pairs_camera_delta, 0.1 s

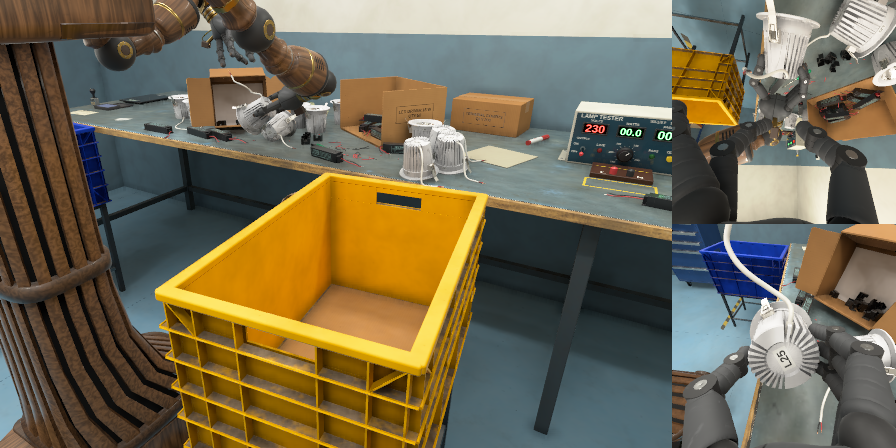R -226 -368 1457, -82 20 54, 40 -48 78, 69, tips 0 -45 144, 23 36 146, 0 42 146, -23 36 146. L -276 -514 1410, 60 78 16, 32 -43 84, 27, tips 0 23 144, 23 -102 129, 0 -22 148, -23 -103 129. Camera 1172, 0 -91 -42

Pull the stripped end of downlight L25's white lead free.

R: position x=-1 y=-1 z=-1 rotation rx=+0.1 ry=-0.1 rz=+0.0 grip=-15 thumb thumb_x=+0 thumb_y=+27 thumb_z=-5 index index_x=+0 index_y=-18 index_z=-4 middle middle_x=+0 middle_y=-16 middle_z=-2 ring ring_x=+0 ring_y=-9 ring_z=-1 | L: position x=-2 y=+0 z=+0 rotation rx=+0.0 ry=-0.1 rz=+0.0 grip=-2 thumb thumb_x=+0 thumb_y=-1 thumb_z=+0 index index_x=+0 index_y=+0 index_z=+0 middle middle_x=+0 middle_y=+0 middle_z=+0 ring ring_x=+0 ring_y=+0 ring_z=+0
